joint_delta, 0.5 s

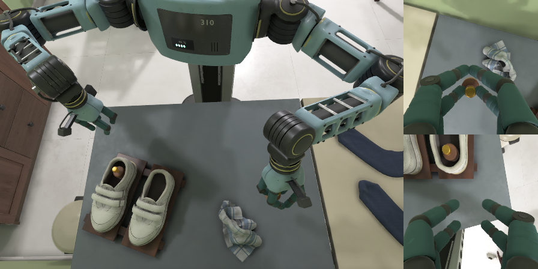R joints 87 67 -72 125 98 -103 155, 385 -239 201, 1 0 -100, -12 -99 0, 32, tips 19 -24 131, 19 24 131, -19 24 131, -19 -24 131. L joints 82 61 -70 116 -112 98 -14, 505 280 203, 36 18 -91, 44 -90 0, 0, tips 18 4 131, 19 -9 131, -19 -15 131, -19 14 131. Torso joints 617. Base. Camera 610 142 795, -37 -13 -92, -19 98 -6

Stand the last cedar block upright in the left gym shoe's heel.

R501501501499508496500501t500500500i500500500m500500500r500500500 L524237470434479524527500t500498499i500504498m500505498r500494498 B500500500
